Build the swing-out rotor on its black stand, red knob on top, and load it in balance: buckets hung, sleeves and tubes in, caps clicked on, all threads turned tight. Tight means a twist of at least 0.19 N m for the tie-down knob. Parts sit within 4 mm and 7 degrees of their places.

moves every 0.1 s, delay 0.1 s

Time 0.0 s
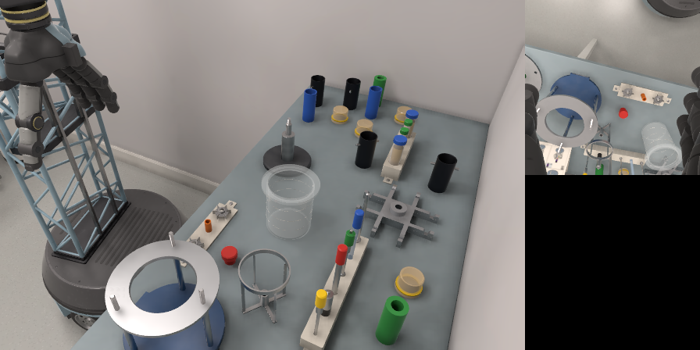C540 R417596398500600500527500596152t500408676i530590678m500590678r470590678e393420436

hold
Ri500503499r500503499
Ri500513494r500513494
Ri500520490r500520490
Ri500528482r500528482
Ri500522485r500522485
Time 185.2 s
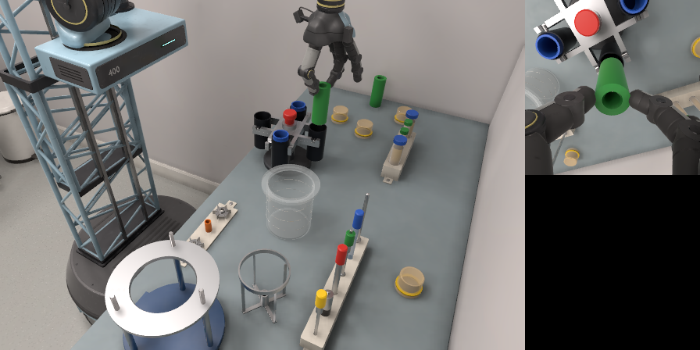C540 R539617476501600500576499564033t500470676i530597676m500527678r470595676e455470499

hold
hold
hold
hold
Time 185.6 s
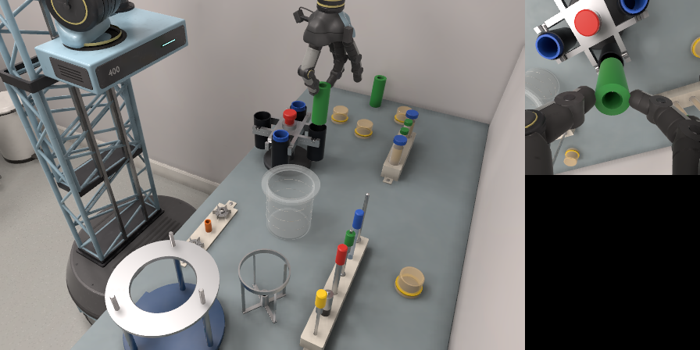C540 R539617476501600500576499564033t500470676i530597676m500527678r470595676e455470499

hold
hold
hold
hold
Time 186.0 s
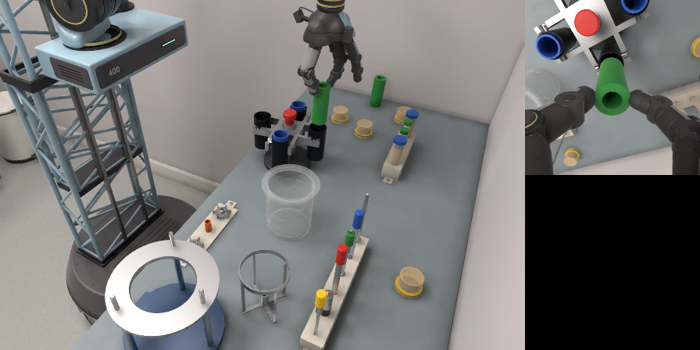C540 R539617476501600500576499564033t500470676i530597676m500527678r470595676e455470499

hold
hold
hold
hold
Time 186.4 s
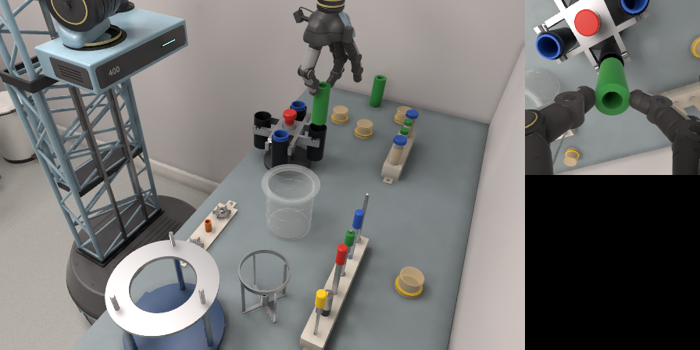C540 R539617476501600500576499564033t500470676i530597676m500527678r470595676e455470499

R499507500
R499513501
R499516500
R500515500
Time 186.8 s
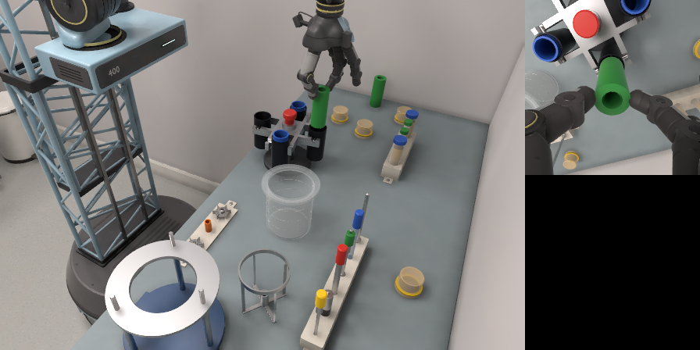C540 R539620476501600500576499564033t500470676i530597676m500527678r470595676e457471499

R499517499
R500521499
R500529499
R500535500
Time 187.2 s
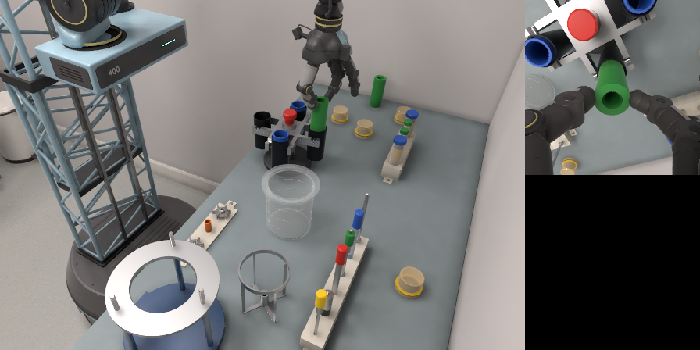C540 R539628476501600500576499564033t500470676i530597676m500527678r470595676e461474497

R499533500
R500527500
R500519500
R500514500
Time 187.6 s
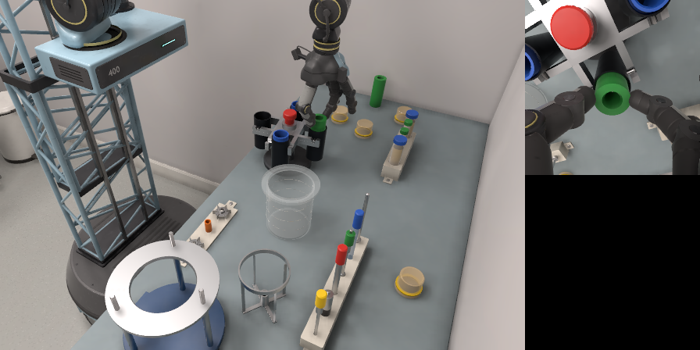C540 R539641476501600500577499564033t500470676i530597676m500527678r470595676e469480495

R500507500
hold
hold
hold
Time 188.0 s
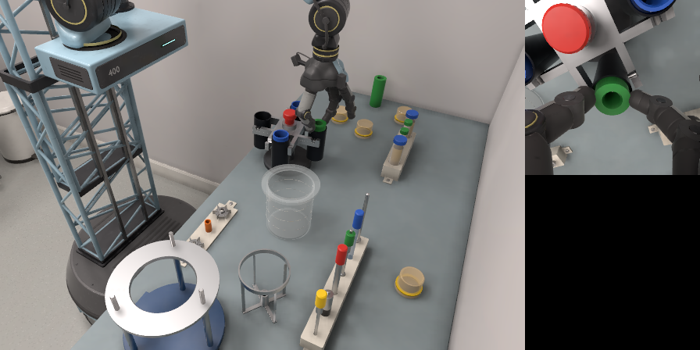C540 R539644476501600500576499564033t500470676i530597676m500527678r470595676e471482494

hold
hold
hold
hold
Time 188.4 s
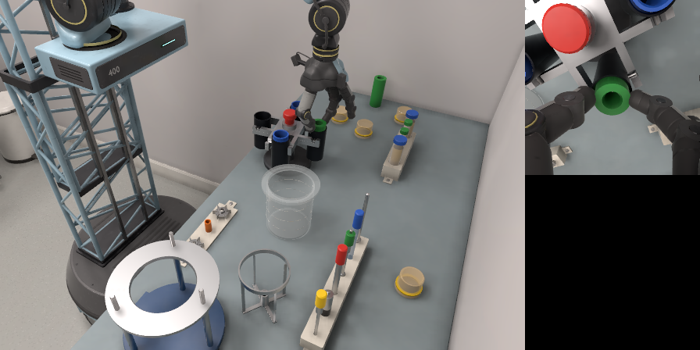C540 R539644476501600500576499564033t500470676i530597676m500527678r470595676e471482494

hold
Ri500499500m500483495
hold
hold
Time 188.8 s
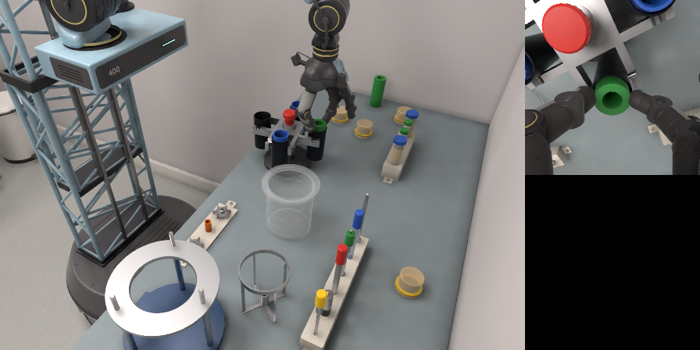C540 R539644476501600500576499564033t500470676i530596676m500527678r470595676e471482494

R500499500500501500500t500511497i500499500m500484496
R500500500t500505498m500493498
Rt500499500i500501500m500499500
Ri500501500m500500499
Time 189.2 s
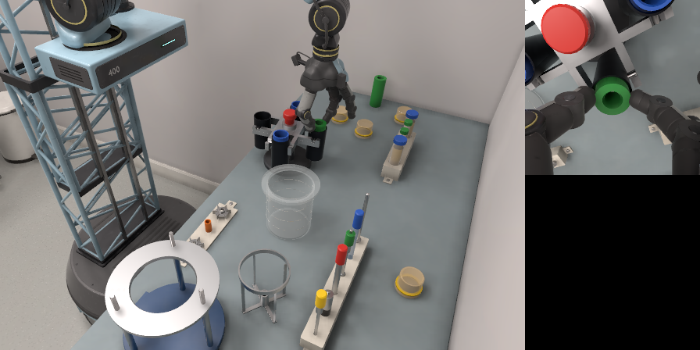C540 R539644476501600500577499564034t500470676i530595676m500528678r470595676e471482495

Rt500499500m500501500
R499497500t500499500
R500486500500497500500t500498500m500501500
R502475503500494500500t500494500i500505497m500505500r500505497
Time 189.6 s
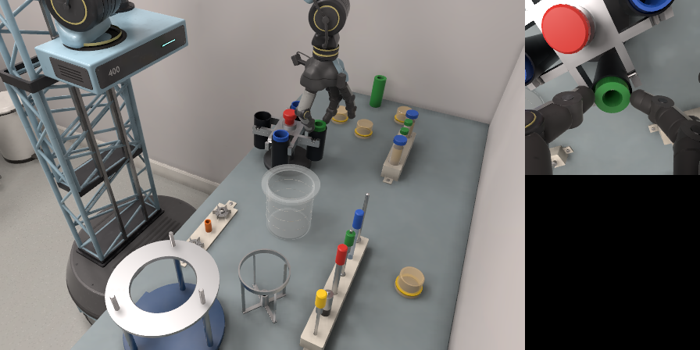C540 R539643476501600500577499564038t500468676i530596676m500529678r470595676e471482495

R508473512500488500500t500493500i500516491m500507500r500517491
R515477521499483499500i500520488r500517491
R520485528499480499500i500516490r500516490
R522490532499480499500i500513490r500510492e504501512
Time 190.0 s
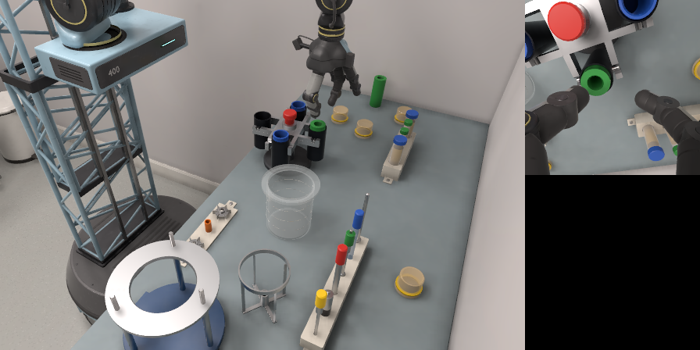C540 R543633482502600500563499577050t500462676i530612667m500535678r470611668e466478496

R522494532499480499500i500509492r500506495e508504512
R523497533500480499500i500507494r500507494e509505510
R523499532500480499500e510507507
R522500532500480499500i500502498r500506495e511508506
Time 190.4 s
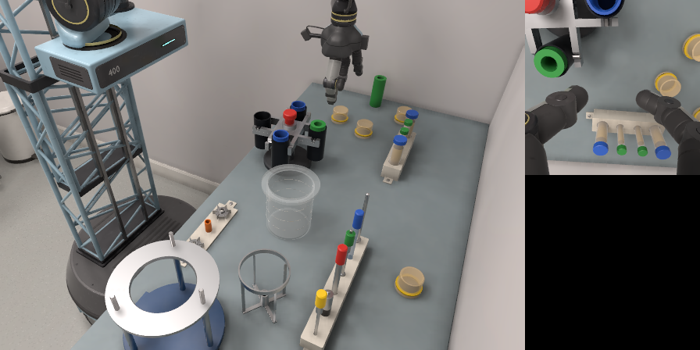C540 R553631495503600499538499592052t500461676i530623658m500536678r470615665e469479501

R523501533500480498500e511509505
R523501532500481498500r500505496
R523502532500480498500
R523502532500480498500i500501500r500505496
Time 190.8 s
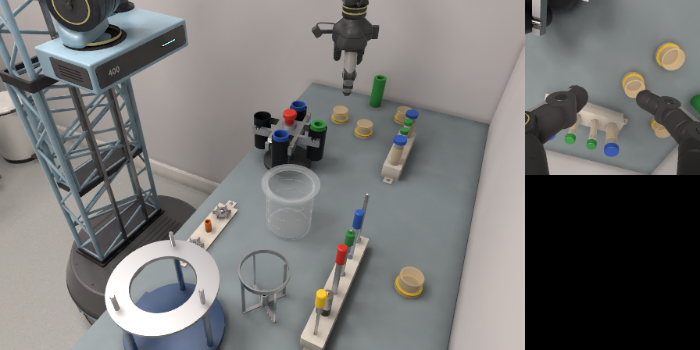C540 R562631509505600500511500599052t500461676i530624657m500536678r470617664e473483503

R522503532500480498500r500505496
R522503533501480498500r500505496
R523503532501480498500r500505495
R523503532501480498500
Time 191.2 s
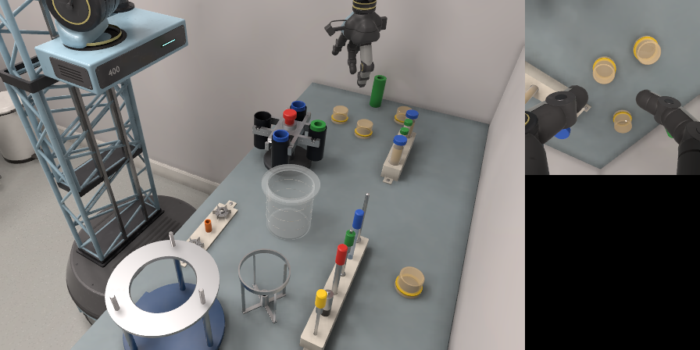C540 R572632522507600502482499598052t500461676i530625657m500536678r470622660e479488505

R523504532501480498500
R523504532501480498500
R523505531501481498500
R523506532501481498500
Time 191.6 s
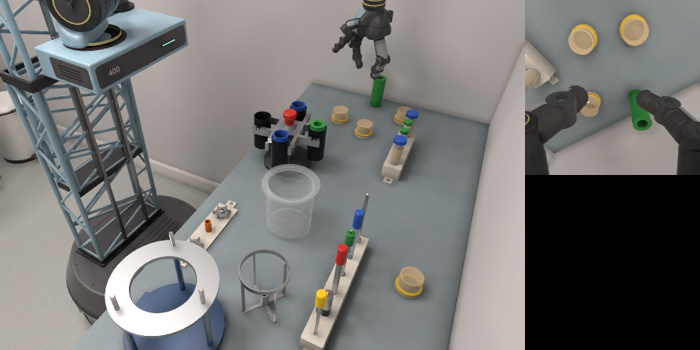C540 R582634535508600505454499589052t500461676i530625657m500536678r470625657e486495506

R523507533501480498500
R523508532501480499500
R522509531501480499500
R522511530502480498500
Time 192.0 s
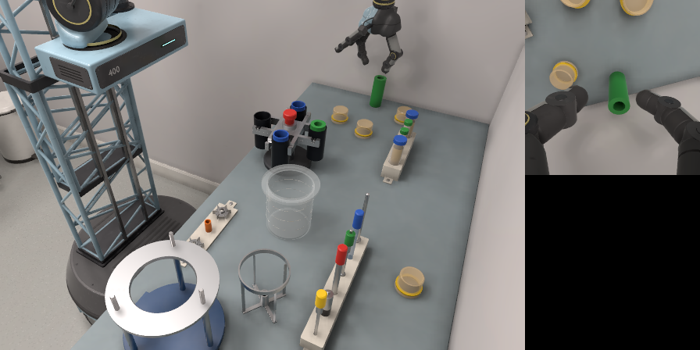C540 R591637549507599508431499572052t500461676i530625657m500536678r470625656e494505507

R521515529502480498500
R519518526502481498500e519531509
R513520519501484499500
R507518511501489499500
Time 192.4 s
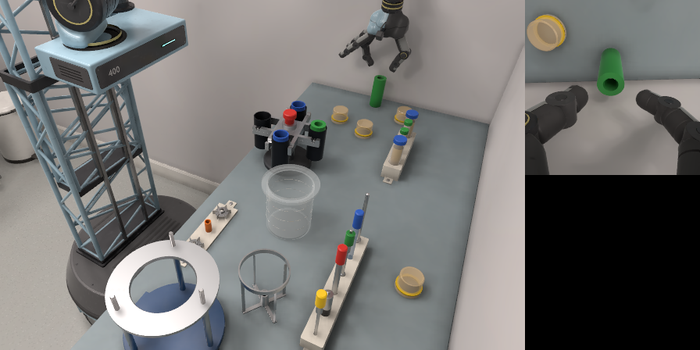C540 R600645561505599512412499548052t500461676i530625657m500536678r470625656e503520511

R503511503501494499500
hold
hold
hold
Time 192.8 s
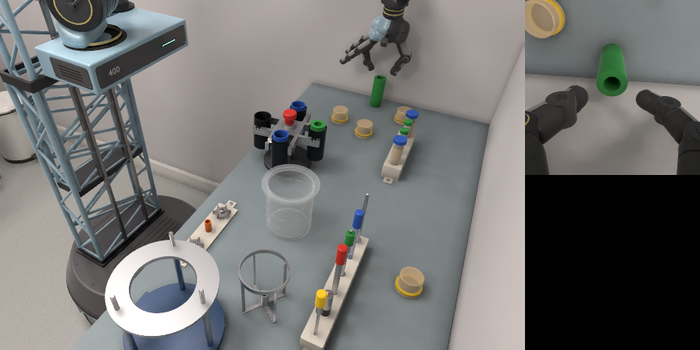C540 R601648562505599513410499543052t500461676i530625657m500536678r470625656e505523511

hold
hold
hold
hold
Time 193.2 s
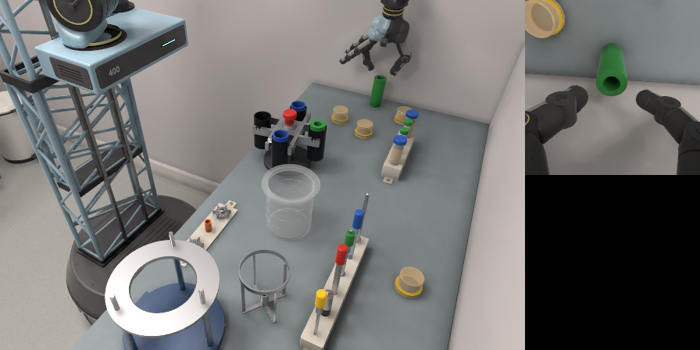C540 R601648562505599513410499543052t500461676i530625657m500536678r470625656e505523511

hold
hold
hold
hold
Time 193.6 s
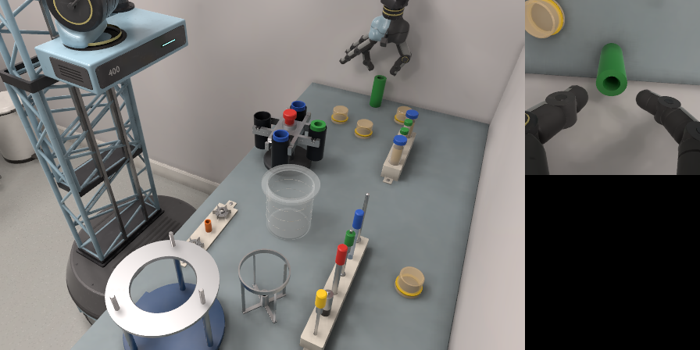C540 R601648562505599513410499543052t500461676i530625657m500536678r470625656e505523511

R501508500
R501516499
R501520499
R500516499t500502500m500498500
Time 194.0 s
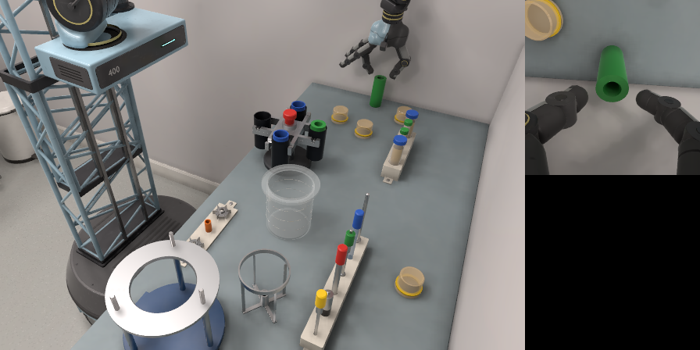C540 R601652562505599513410499543052t500461676i530625657m500536678r470625656e506525511

R500510500t500505500m500494500
R500505500
R500502500t500505500m500494500
Rt500505500m500494500
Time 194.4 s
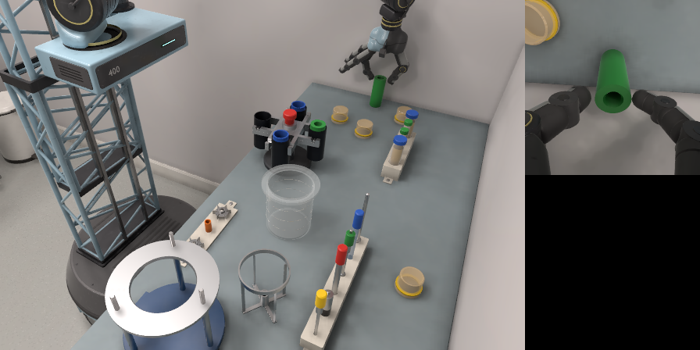C540 R601656562505599513410499543043t500465676i530625657m500531678r470625656e507528511

Rt500505500m500494500
Rt500505500m500494500
Rt500502500m500496499r500500501
Rt500506498i500497502m500489496r500496504
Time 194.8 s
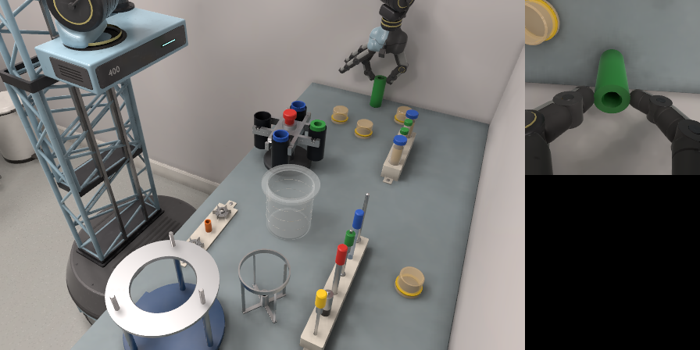C540 R601656562505599513410499543036t500469676i530625657m500528679r470625656e507528511

Rt500510497i500493506m500483494r500493506
Rt500512496i500493506m500482493r500493506
Rt500513496i500492506m500481494r500492506
Ri500492506r500492506
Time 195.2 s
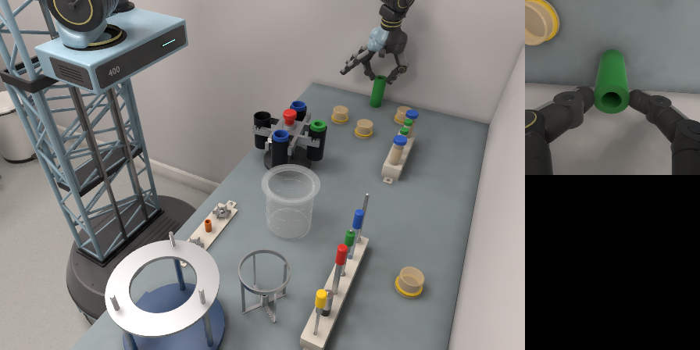C540 R601656562505599513410499543033t500469676i530619662m500526678r470619662e507528511

Ri500492506r500492506
R499496500i500492505r500492505
R498483499500501500500i500492505r500492505
R495470496500502500500i500492505r500492505
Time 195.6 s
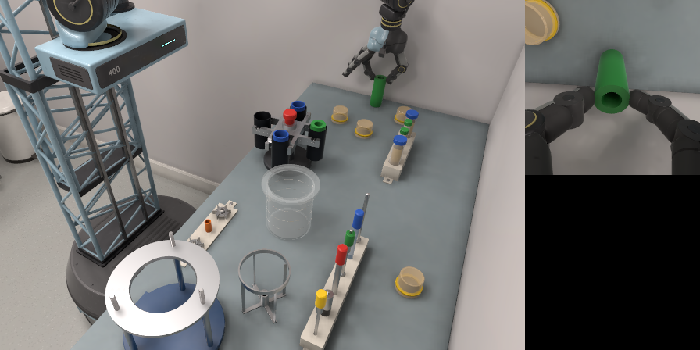C540 R601655562505599513410499543033t500470676i530609669m500526678r470609669e507528511

R485460489500504500500i500492505r500492505
R474459481500506500500i500493504r500492504
R466462475500507500500
R461468471500507501500
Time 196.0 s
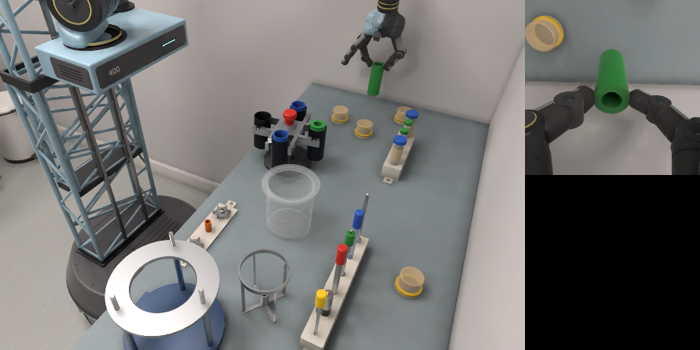C540 R594640556507599512413500549033t500470676i530600674m500526678r470599674e500514507

R459473470500507501500i500498501r500496502
R457477468500507501500
R456479468500507501500
R456481467500507501500
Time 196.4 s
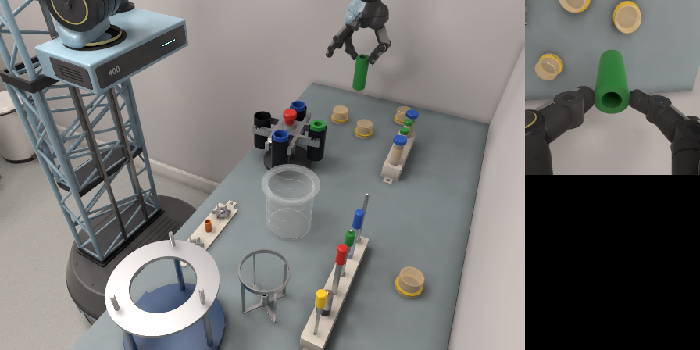C540 R577629544509599512419500558033t500470676i530598675m500526678r470595676e486495500

R456482467500507501500
R455483467500507501500e461468490
R455483467500507501500e461470492
R456484468500507501500e460472493
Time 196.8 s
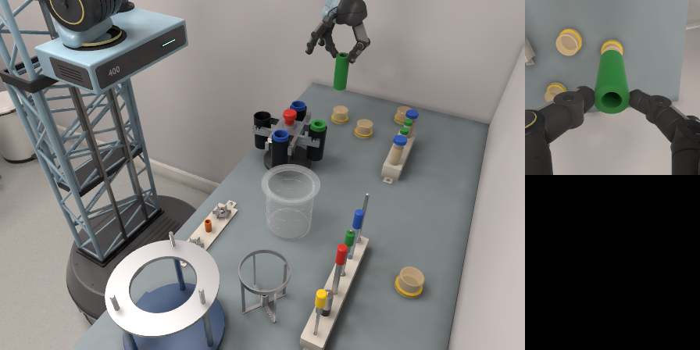C540 R556621529510599511426500567033t500470676i530598675m500526678r470594677e465478493

R456484467500507502500
R456484467500507502500
R455484467500507501500
R455485467500507501500
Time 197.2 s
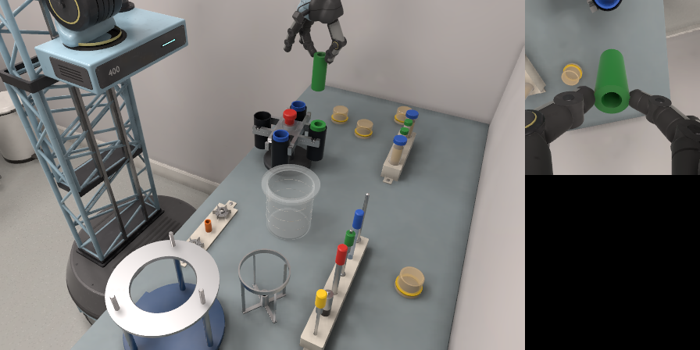C540 R540615517510599510432499573033t500470676i530598675m500526678r470594677e452470491

R455486467500507501500
R456488467500507501500
R455491467500507501500
R455494466500507501500
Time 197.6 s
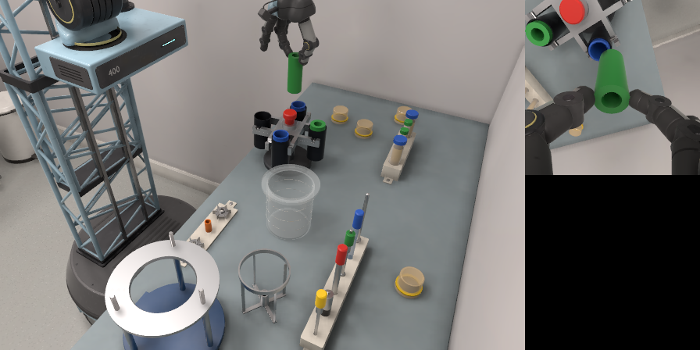C540 R522610504511599509440499580033t500470676i530598675m500526678r470594677e434461491

R456501467500506501500
R460509470500506501500
R472518479500505501500
R485521489500504501500
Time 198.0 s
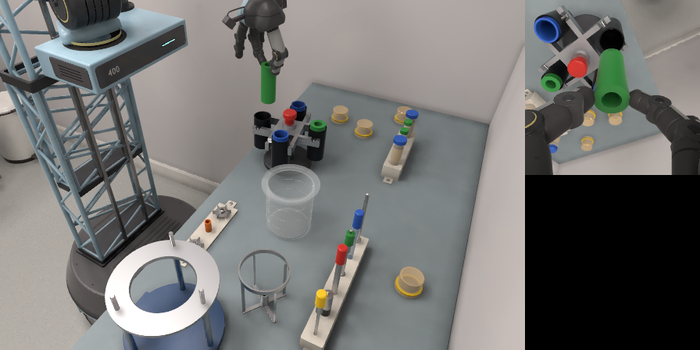C540 R504612491512599509448499585033t500470676i530598675m500526678r470594677e420457494

R494514496
R498505499
hold
hold
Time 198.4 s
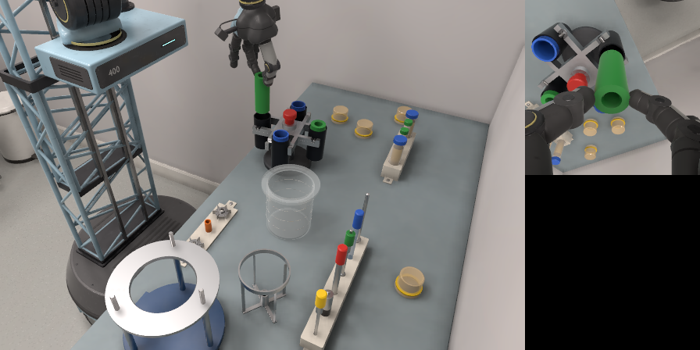C540 R502617490511599509450498586033t500470676i530598676m500526678r470594677e422457491

hold
hold
R500499500
hold
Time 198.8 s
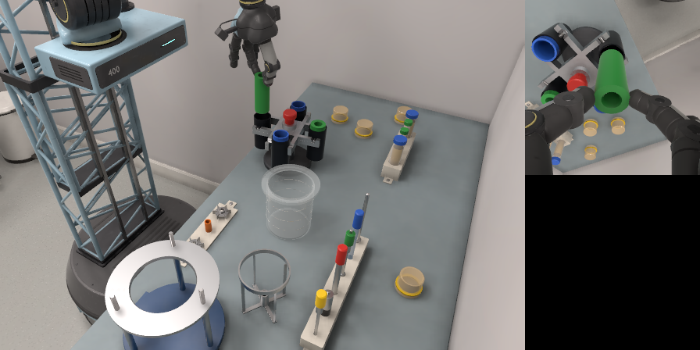C540 R502617490511599508450498586033t500470676i530598676m500526678r470594677e422457491

hold
hold
hold
hold
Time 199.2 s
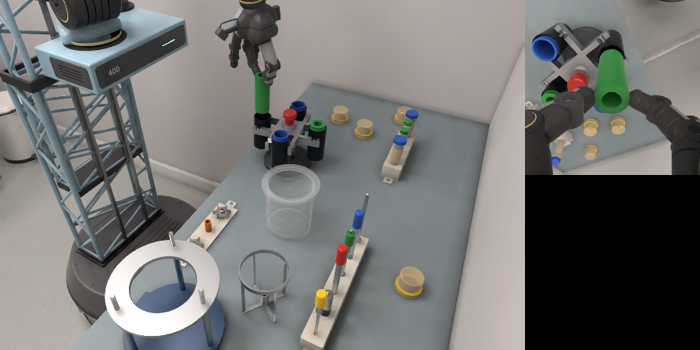C540 R502617489511599508450498586033t500470676i530598676m500526678r470594677e422457491

hold
hold
hold
hold
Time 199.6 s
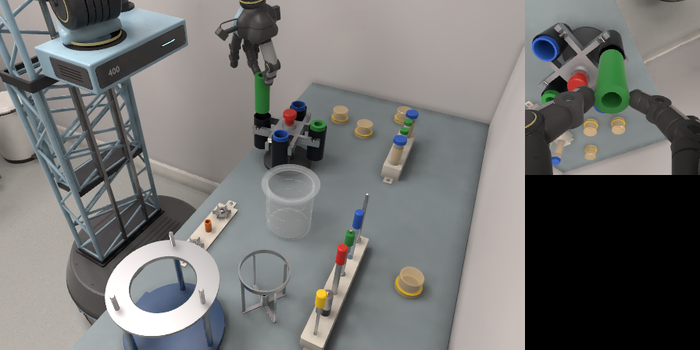C540 R502617489511599508450498586033t500470676i530598676m500526678r470594677e422457491

hold
hold
hold
hold
